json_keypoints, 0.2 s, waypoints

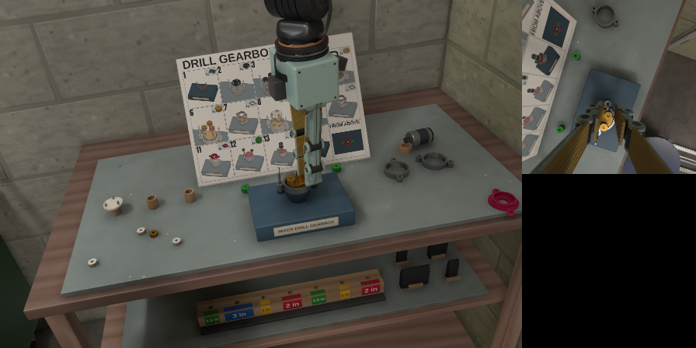R 578 -515 123, 0 0 -100, -98 -19 0, 25. Camera -162 -364 637, 82 -6 -56, -15 -98 -11
{"arm": {"points": [577.8, -514.6, 242.9, 600.0, -510.5, 122.9, 555.9, -519.1, 122.9]}}

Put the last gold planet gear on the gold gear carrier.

{"arm": {"points": [578.1, -514.5, 243.6, 597.2, -511.1, 123.6, 559.0, -518.6, 123.6]}}
